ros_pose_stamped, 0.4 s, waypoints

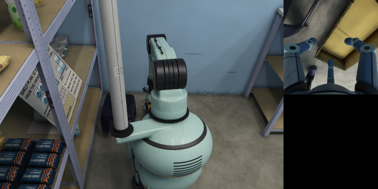R 455 -120 205, 2 0 -100, -13 -99 0, 83, tips 0 -50 147, 42 25 146, -43 25 147. Base. Camera -667 313 1393, 71 -23 -66, -28 -96 2
pose: {position: {x: 0.4549, y: -0.1198, z: 0.2049}, orientation: {x: 0.998, y: -0.063, z: 0.008, w: 0.001}}
gripper: {position: 0.0830}
thumb: {thumb_x: 0.0000, thumb_y: -0.0499, thumb_z: 0.1465}
index: {index_x: 0.0425, index_y: 0.0245, index_z: 0.1463}
middle: {middle_x: -0.0430, middle_y: 0.0246, middle_z: 0.1468}
base: {forward: 0.0000, left: 0.0000, turn_left: 0.000}

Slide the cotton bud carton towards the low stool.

pose: {position: {x: 0.4527, y: -0.1196, z: 0.2714}, orientation: {x: 0.998, y: -0.063, z: 0.004, w: 0.000}}
gripper: {position: 0.0845}
thumb: {thumb_x: 0.0000, thumb_y: -0.0500, thumb_z: 0.1463}
index: {index_x: 0.0433, index_y: 0.0249, index_z: 0.1463}
middle: {middle_x: -0.0441, middle_y: 0.0253, middle_z: 0.1467}
base: {forward: 0.0001, left: 0.0000, turn_left: 0.000}
